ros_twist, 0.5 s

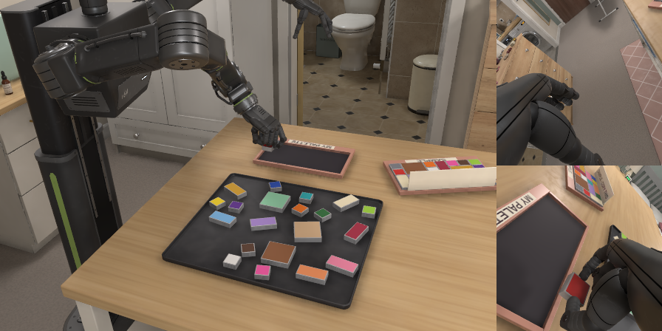R 476 -13 904, 0 -1 -100, 97 -26 0, 13, tips 14 21 91, 15 57 92, 5 38 53, -9 36 47, -18 36 43. L 539 359 1091, 0 1 -100, -98 -20 0, 81, tips 13 10 103, 18 -89 104, 3 -90 105, -11 -90 102, -24 -88 86. Base. Camera 704 -1089 1496, -22 83 -50, 97 23 -5

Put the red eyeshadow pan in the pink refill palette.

right_twist: {linear: {x: -0.008, y: 0.087, z: -0.042}, angular: {x: 0.00, y: -0.01, z: 0.11}}
right_gripper: {position: 0.000}
right_thumb: {thumb_x: 0.000, thumb_y: 0.000, thumb_z: 0.000}
right_index: {index_x: 0.000, index_y: 0.000, index_z: 0.000}
right_middle: {middle_x: 0.000, middle_y: 0.000, middle_z: 0.000}
right_ring: {ring_x: 0.000, ring_y: 0.000, ring_z: 0.000}
right_little: {little_x: 0.000, little_y: 0.000, little_z: 0.000}
left_twist: {linear: {x: 0.000, y: 0.000, z: 0.000}, angular: {x: 0.00, y: 0.00, z: 0.00}}
left_gripper: {position: 0.081}
left_thumb: {thumb_x: 0.000, thumb_y: 0.000, thumb_z: 0.000}
left_index: {index_x: 0.000, index_y: 0.000, index_z: 0.000}
left_middle: {middle_x: 0.000, middle_y: 0.000, middle_z: 0.000}
left_ring: {ring_x: 0.000, ring_y: 0.000, ring_z: 0.000}
left_little: {little_x: 0.000, little_y: 0.000, little_z: 0.000}
cmd_vel: {linear: {x: 0.000, y: 0.000}, angular: {z: 0.000}}
